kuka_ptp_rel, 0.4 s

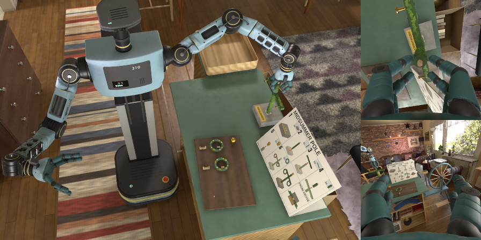R joints 23 27 19 93 -74 91 -141, 514 -236 426, 33 94 -7, 93 -34 -11, 112, tips 19 -66 131, 19 66 131, -19 66 131, -19 -66 131. L joints 46 121 -78 74 -62 71 24, 166 741 272, 0 -1 -100, 29 96 -1, 28, tips 19 22 131, 19 -22 131, -19 -22 131, -19 21 131. Torso joints 833. Base. Camera 1091 53 1444, -58 11 -81, 21 98 -1

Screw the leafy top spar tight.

R: PTP_REL {A1 0.03, A2 0.03, A3 0.01, A4 0.10, A5 0.02, A6 -0.01, A7 0.13}
L: PTP_REL {A1 -6.43, A2 -1.42, A3 1.04, A4 -5.68, A5 6.24, A6 -0.75, A7 44.13}
L: GRIP(27.7)
